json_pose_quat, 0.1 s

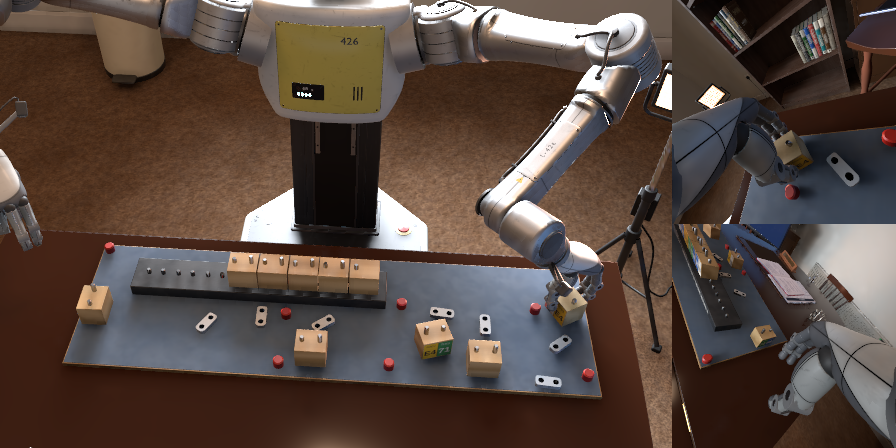R 559 -499 136, 0 0 -100, 82 57 0, 60, tips 12 12 134, 26 88 136, 7 89 136, -11 44 71. L 575 454 45, 0 0 -100, 49 -87 0, 42, tips 14 -20 134, 25 -78 136, 7 -78 136, -11 -44 71. Base. Camera 1442 102 1116, -69 -5 -72, -7 100 1
{"right": {"position": [0.559, -0.499, 0.136], "rotation": [0.001, -0.463, -0.887, 0.000], "gripper": 0.060, "thumb": [0.012, 0.012, 0.134], "index": [0.026, 0.088, 0.136], "middle": [0.007, 0.089, 0.136], "ring": [-0.011, 0.044, 0.071]}, "left": {"position": [0.575, 0.454, 0.045], "rotation": [0.001, -0.968, -0.253, 0.001], "gripper": 0.042, "thumb": [0.014, -0.020, 0.134], "index": [0.025, -0.078, 0.136], "middle": [0.007, -0.078, 0.136], "ring": [-0.011, -0.044, 0.071]}, "base": [0.000, 0.000, 0.000]}

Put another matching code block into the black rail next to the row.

{"right": {"thumb": [0.013, 0.012, 0.134], "index": [0.025, 0.089, 0.136], "ring": [-0.011, 0.043, 0.070]}, "left": {"position": [0.575, 0.454, 0.049], "rotation": [0.000, -0.968, -0.253, 0.001], "gripper": 0.026, "thumb": [0.015, -0.028, 0.133], "index": [0.025, -0.074, 0.135], "middle": [0.007, -0.074, 0.135]}}
